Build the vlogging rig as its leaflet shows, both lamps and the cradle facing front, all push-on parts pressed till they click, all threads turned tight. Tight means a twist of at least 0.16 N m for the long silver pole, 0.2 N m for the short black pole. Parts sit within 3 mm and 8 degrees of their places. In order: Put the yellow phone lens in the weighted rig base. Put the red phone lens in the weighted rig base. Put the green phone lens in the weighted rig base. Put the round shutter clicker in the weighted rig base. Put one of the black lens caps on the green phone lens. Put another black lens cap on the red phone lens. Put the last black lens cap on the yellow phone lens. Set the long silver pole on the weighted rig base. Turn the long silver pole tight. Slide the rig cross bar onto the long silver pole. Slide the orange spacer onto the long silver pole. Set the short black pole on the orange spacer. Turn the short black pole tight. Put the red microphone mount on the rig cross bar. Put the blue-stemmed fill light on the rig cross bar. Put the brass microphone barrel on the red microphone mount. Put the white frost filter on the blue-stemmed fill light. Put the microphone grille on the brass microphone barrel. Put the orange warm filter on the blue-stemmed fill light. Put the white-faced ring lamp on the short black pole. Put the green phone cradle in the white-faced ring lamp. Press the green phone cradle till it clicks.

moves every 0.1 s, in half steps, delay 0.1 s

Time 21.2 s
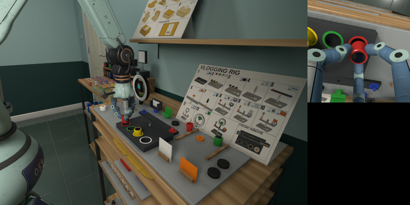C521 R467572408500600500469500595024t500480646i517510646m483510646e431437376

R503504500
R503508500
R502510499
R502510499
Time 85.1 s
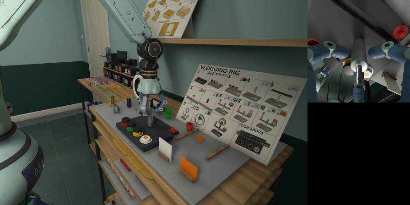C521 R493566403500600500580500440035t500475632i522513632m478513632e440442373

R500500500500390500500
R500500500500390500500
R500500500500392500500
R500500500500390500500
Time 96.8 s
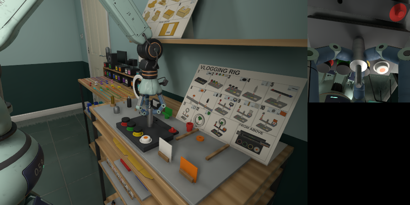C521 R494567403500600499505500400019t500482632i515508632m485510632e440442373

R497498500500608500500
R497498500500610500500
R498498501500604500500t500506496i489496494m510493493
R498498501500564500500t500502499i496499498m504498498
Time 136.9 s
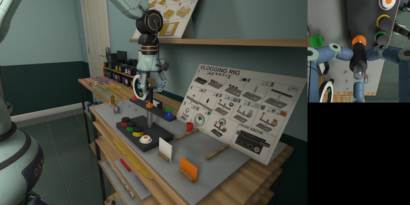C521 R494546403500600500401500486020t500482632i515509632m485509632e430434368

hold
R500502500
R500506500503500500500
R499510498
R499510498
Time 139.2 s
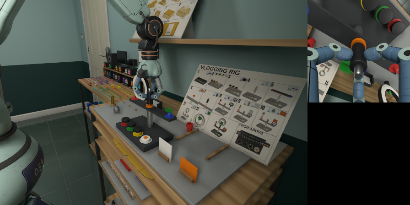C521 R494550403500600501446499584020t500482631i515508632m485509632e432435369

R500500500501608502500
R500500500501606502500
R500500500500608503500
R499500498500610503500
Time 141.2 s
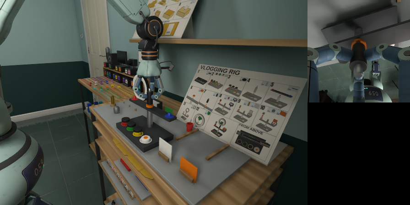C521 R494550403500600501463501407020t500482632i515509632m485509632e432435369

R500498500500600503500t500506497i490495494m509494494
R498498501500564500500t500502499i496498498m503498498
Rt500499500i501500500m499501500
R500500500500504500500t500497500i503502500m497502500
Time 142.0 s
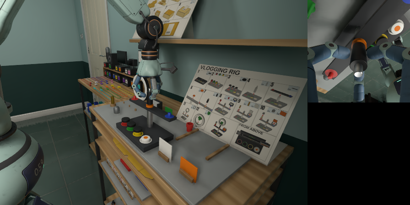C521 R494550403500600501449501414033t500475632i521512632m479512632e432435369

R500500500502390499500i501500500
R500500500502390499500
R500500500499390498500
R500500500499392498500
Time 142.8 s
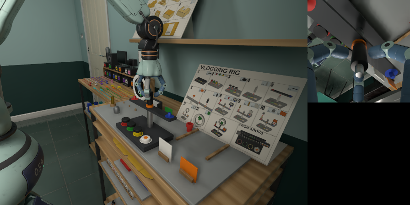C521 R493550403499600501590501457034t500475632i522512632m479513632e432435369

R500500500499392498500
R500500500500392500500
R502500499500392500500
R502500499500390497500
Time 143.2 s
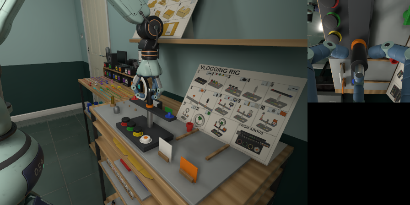C521 R494550403499600501593501537034t500475632i522512632m479513632e432435369

R500500500500392497500
R498500501500392500500
R500500500500392500500
R500500500500392497500
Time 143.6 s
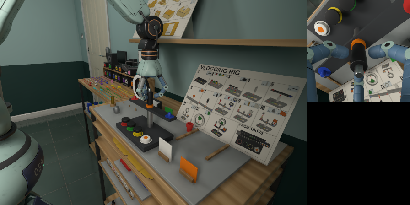C521 R494550403499600501536499593034t500475632i522512632m479513632e432435369

R500500500500392497500
R500500500499392498500
R500500500499390498500
R500500500499390498500
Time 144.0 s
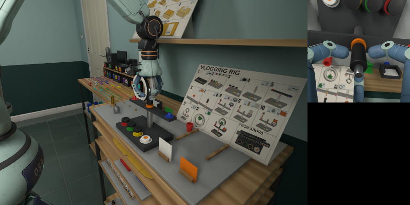C521 R494550403500600501456499590034t500475632i522512632m479513632e432435369

R500500500500390500500
R500500500500390500500
R500500500500392497500t500505500i496498500m504498500
R500500500500392497500
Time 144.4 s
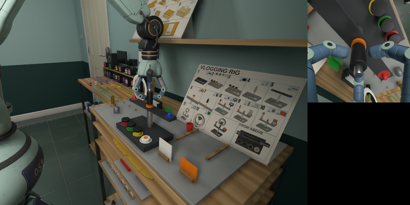C521 R494550403500600501404499529033t500475632i521512632m479512632e432435369

R500500500500398500500t500505500i496498500m504498500
R500500500500438500500t500503500i496498500m504497500
R500500500500476500500t500503500i496498500m504497500
R500500500t500500501i496498500m504497500
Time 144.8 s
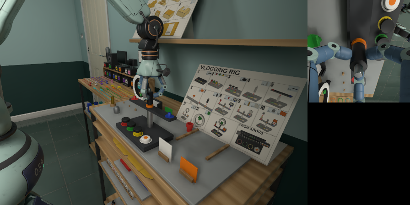C521 R494550403499600501402499480023t500480632i517510633m483509633e432435369

Rt500499500i499500500m501500500
Rt500503497i495497496m505497496
Rt500507495i490494493m510494493
R500500500500508500500t500510494i487492490m513493490
R500500500500546500500
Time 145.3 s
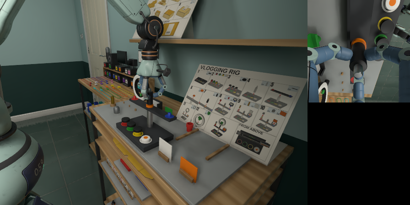C521 R493550403499600501402499482020t500481631i515508632m485508632e432435369

R500498500500588500500t500505498i492496495m508495495
R500498500500606500500t500505497i491496494
R500498500500606500500t500507496i490495493m510494493
R500498500501610502500i488494492m511493492
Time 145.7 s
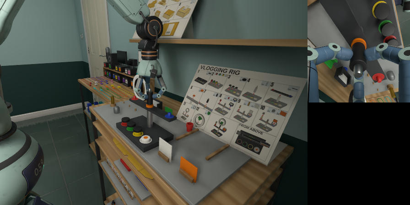C521 R494550403500600501415500552020t500481632i515508632m485509632e432435369

R500498500500610503500t500508496m512493492
R500498500500608503500
R500498500501608502500
R499498498500608500500
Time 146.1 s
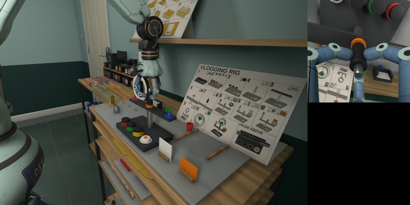C521 R494550404500600501480499598020t500482632i516508632m485509632e432435369

R499498498498610501500
R500498500500610503500
R500498500501608502500
R499498498501608502500
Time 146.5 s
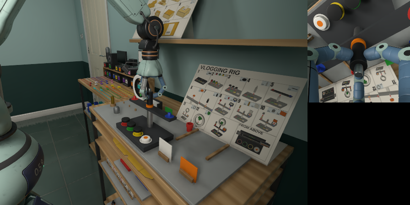C521 R494550403499600501559500581020t500482632i516508632m485509632e432436369

R497498500501608502500
R498498501501610502500
R498498501498610501500
R498498501498610501500
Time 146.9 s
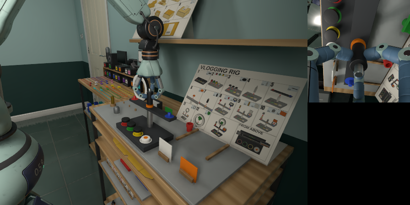C521 R494550403499600501599501512020t500482632i516508632m485509632e433436369

R498498501501610502500i487494491m511491491
R500498500501610502500
R500498500500610500500
R498498501500608500500
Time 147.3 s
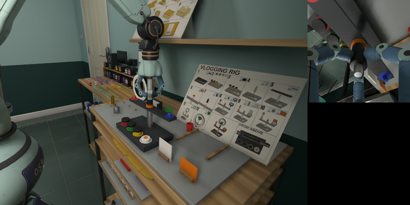C521 R494550403499600501575501434020t500482632i515508632m485509632e433436369

R498498501501608502500
R498498501501608502500
R498498501500608500500
R498498501498610501500
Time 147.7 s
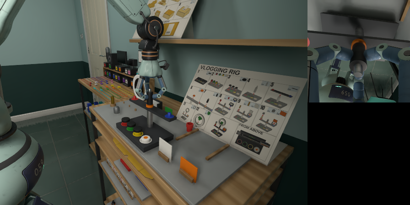C521 R494550403500600501503501400020t500482632i515509632m485509632e432435369

R500498500500608503500
R500498500501610502500
R498498501500602500500t500506496i491495494m509494494
R498498501500564500500t500502499i497498498m503498498
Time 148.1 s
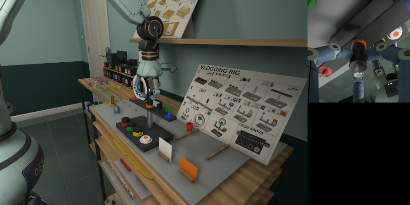C521 R494550403500600501430501428020t500482632i515508632m485508632e432435369

R500498500500522500500t500499500i501501500m499501500
Rt500497500i502502500m497502500
R500498500500492500500t500495500i504503500m496502500
R500500500500454500500t500494500i505503500m494503500
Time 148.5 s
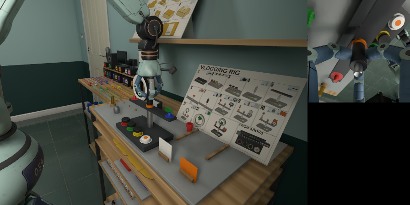C521 R494550403500600502425501434026t500478632i518510632m482510632e432435369

R500500500499414498500t500496500m496502500
R500500500499396498500t500499500
R500500500500392500500
R500500500500392500500
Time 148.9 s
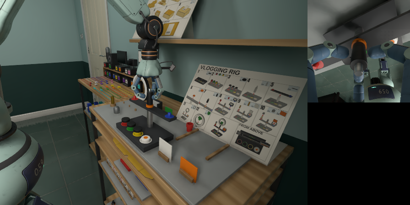C521 R494550403499600501487501401034t500475632i522512633m479512632e432435369

R500500500502390499500
R500500500502390499500
R500500500500390497500
R500500500500390497500
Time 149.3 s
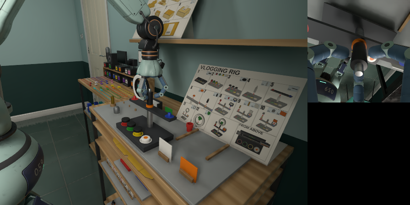C521 R494550403499600501565501424034t500475632i522512633m479512632e432435369

R500500500500392500500
R500500500500392500500
R500500500499392498500
R500500500500392497500
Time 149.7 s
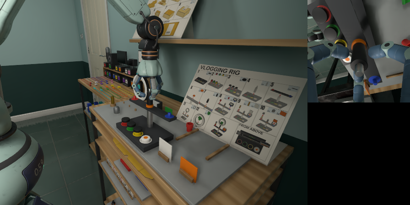C521 R494550403499600501600501496034t500475632i522512633m479512632e432435369

R500500500502390499500
R502500499500390500500
R500500500499392498500
R500500500499390498500
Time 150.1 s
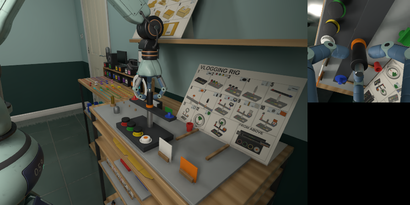C521 R494550403499600501571500571034t500475632i522512633m479512632e432435369

R500500500499392498500
R500500500502392499500
R500500500502392499500
R500500500499390498500
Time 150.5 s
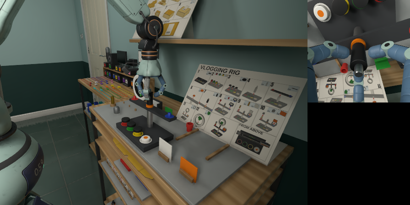C521 R494550403500600501497499600034t500475632i522512633m479512632e432435369

R500500500499390498500
R500500500500392500500
R500500500502390499500
R500500500500390497500
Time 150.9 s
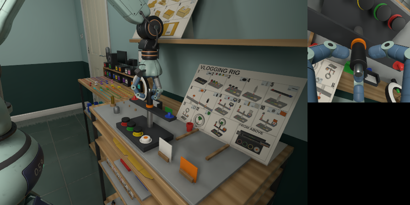C521 R494550403499600501424499565034t500475632i522512633m479512632e432435369

R500500500500390497500t500506500i496498500m504498500
R500500500499392498500
R500500500499398498500i496498500m504498500
R500500500500438500500t500503500i496498500m504498500
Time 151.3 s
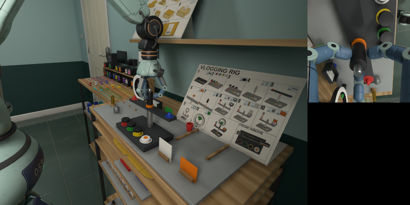C521 R494550403500600501401500490025t500480632i519511633m482510632e432435369

R500500500500478500500t500498500i496498500m504498500
Ri496498500m504498500
Rt500499500i499500500m501500500
Rt500505498i495497496m505497496
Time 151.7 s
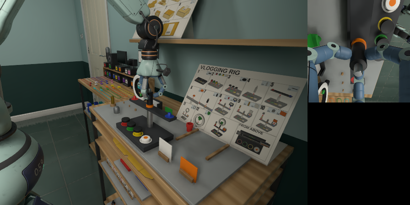C521 R494550403500600501402500480023t500479633i516509633m484509633e432435369

Rt500509496i490494493m510494493
R500500500500508500500t500507496i491495494m509495494
R500500500501546502500t500505497
R500500500501586502500t500505497
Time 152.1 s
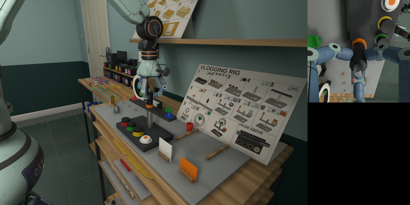C521 R494550403499600501400500495020t500482632i516508632m485509632e432435369

R500498500500606500500t500506497i490495494m509495494
R500498500500610500500t500507496i489495493m510494493
R500500500501608502500t500508495i488494492m512493492
R500498500500610503500i487494491m512493491
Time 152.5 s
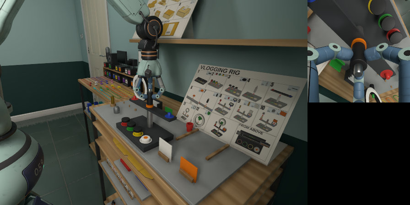C521 R494550403500600501427499568020t500482632i515508632m485509632e432435369

R500498500500610503500
R500498500500608500500
R499498498500610500500
R500498500501610502500
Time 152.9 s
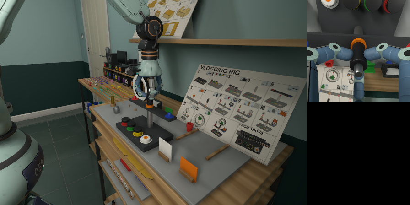C521 R494550403500600501501499600020t500482632i515509632m485509632e432435369

R500498500501610502500
R499498498501608502500
R500498500501608502500
R500498500500608503500
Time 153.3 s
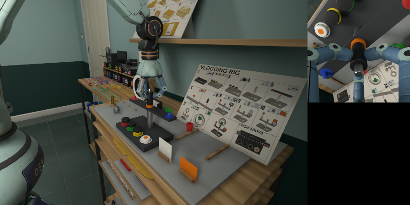C521 R494550403500600501574500567020t500482632i515509632m485509632e432435369

R498498501500610503500
R498498501500608500500
R497498500500610500500
R498498501501608502500
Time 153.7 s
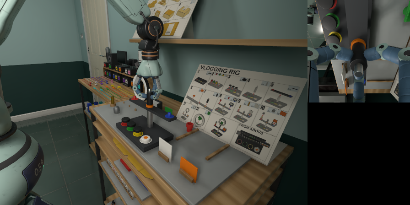C521 R494550403500600501600500491020t500482632i515509632m485509632e432435369

R500498500501608502500
R500498500500610500500
R498498501500610500500
R498498501501608502500
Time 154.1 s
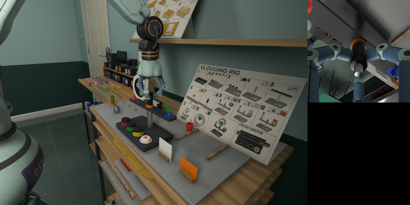C521 R494550403500600501561501421020t500482632i515509632m485509632e432435369

R500498500501608502500
R500498500500610503500
R498498501498608501500
R500498500500608500500
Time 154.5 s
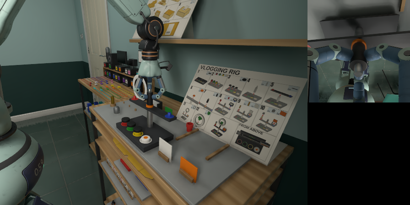C521 R494550403499600501483501401020t500482632i515509632m485509632e433436369

R500498500500608500500
R500496500501604502500t500506496i490495494m509495494
R500496500501562502500t500502499i496498498m503498498
R500498500500520500500t500499500i501500500m499501500
